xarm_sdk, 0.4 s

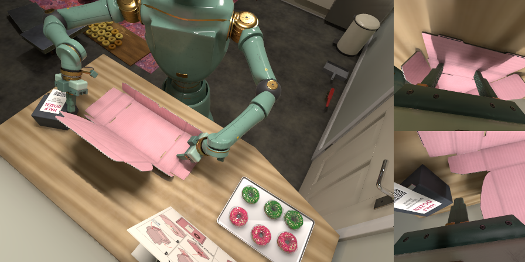R 562 -346 111, 54 -7 -84, 30 95 12, 0. L 586 109 18, -23 -54 -81, 92 -39 0, 73. Base. Camera 1021 161 873, -53 -2 -85, -18 98 8
right.set_servo_cartesian([562.3, -345.7, 110.6, 171.9, 32.2, 158.1])
right.set_gripper_position(0)
left.set_servo_cartesian([585.6, 108.6, 18.1, 179.8, 36.0, 66.8])
left.set_gripper_position(561)
base.move(0.0, 0.0, 0.0)

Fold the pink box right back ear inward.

right.set_servo_cartesian([561.4, -345.0, 83.2, 172.1, 31.9, 156.5])
left.set_servo_cartesian([585.5, 109.2, 8.6, 179.7, 35.4, 67.1])
left.set_gripper_position(560)
base.move(0.0, -0.1, 0.0)
